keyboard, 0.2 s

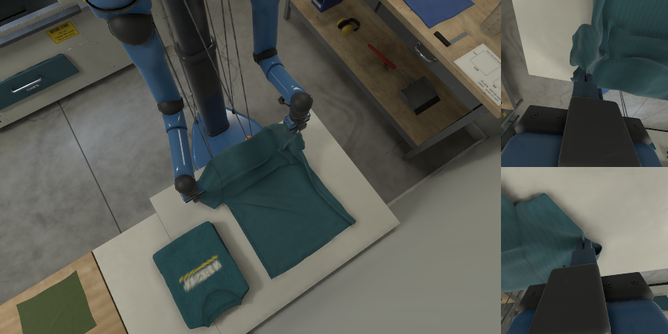R -239 1213 244, 0 100 0, -85 0 -52, 2. L 187 1075 508, 3 100 2, -85 4 -52, 3. Base. Camera 1243, 0 95 30, 100 0 0

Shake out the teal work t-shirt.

R> x2 L> a23 f5 s13 i1 l2 x3
